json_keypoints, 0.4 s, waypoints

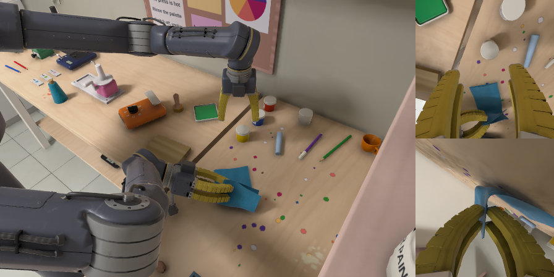R 640 -31 57, 92 -16 -35, -1 90 -44, 3. L 697 190 125, 0 0 -100, 98 -17 0, 80. Camera 594 -453 697, 0 70 -72, 100 -7 -6
{"right": {"points": [529.1, -11.2, 98.2, 640.1, -40.8, 61.7, 639.8, -20.5, 51.6]}, "left": {"points": [697.5, 190.6, 244.6, 746.8, 181.5, 124.6, 648.0, 198.9, 124.7]}}

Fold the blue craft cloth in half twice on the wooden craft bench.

{"right": {"points": [537.0, 21.2, 99.8, 651.0, -0.2, 66.4, 645.0, 14.5, 46.5]}, "left": {"points": [696.5, 190.5, 244.6, 746.7, 181.7, 125.1, 648.3, 198.9, 124.2]}}
